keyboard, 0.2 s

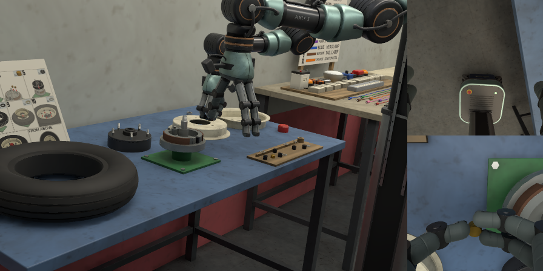R 63 409 1653, 1 100 0, -58 1 -81, 5, tips 0 -14 130, 12 6 129, -12 11 132. L 82 271 1108, 0 100 0, -52 0 85, 126, tips 0 75 145, 12 -74 147, -12 -74 147. Base. Camera 528, 2 27 96, 100 -9 0

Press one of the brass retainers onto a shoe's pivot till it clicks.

R> a43 r14 s16 e4 x5
